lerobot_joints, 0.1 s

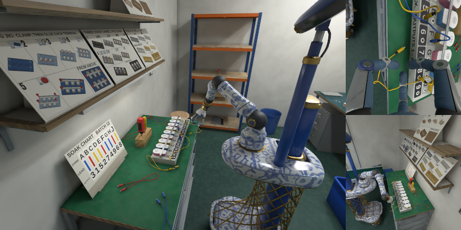R joints 36 57 -30 88 67 64 -76, 459 -352 80, 41 32 -86, 87 -43 26, 20, tips 0 -18 133, 16 9 133, -16 9 133. Torso joints 590. Base. Camera 286 1028 837, 23 -87 -43, -97 -26 0
{"j1.pos": 35.5, "j2.pos": 57.4, "j3.pos": -29.9, "j4.pos": 88.0, "j5.pos": 67.1, "j6.pos": 64.1, "j7.pos": -76.3, "grip.pos": 14, "thumb_x.pos": 0.0, "thumb_y.pos": -17.6, "thumb_z.pos": 132.7, "index_x.pos": 15.9, "index_y.pos": 8.8, "index_z.pos": 132.6, "middle_x.pos": -15.8, "middle_y.pos": 8.6, "middle_z.pos": 132.6, "t1.pos": 590.3, "forward.pos": 0.0, "left.pos": 0.0, "turn_left.pos": 0.0}

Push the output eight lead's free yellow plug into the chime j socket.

{"j1.pos": 34.7, "j2.pos": 59.3, "j3.pos": -27.7, "j4.pos": 89.8, "j5.pos": 70.2, "j6.pos": 60.1, "j7.pos": -77.7, "grip.pos": 14, "thumb_x.pos": 0.0, "thumb_y.pos": -18.3, "thumb_z.pos": 133.5, "index_x.pos": 15.8, "index_y.pos": 8.7, "index_z.pos": 132.5, "middle_x.pos": -15.7, "middle_y.pos": 8.5, "middle_z.pos": 132.6, "t1.pos": 590.3, "forward.pos": 0.0, "left.pos": 0.0, "turn_left.pos": 0.0}
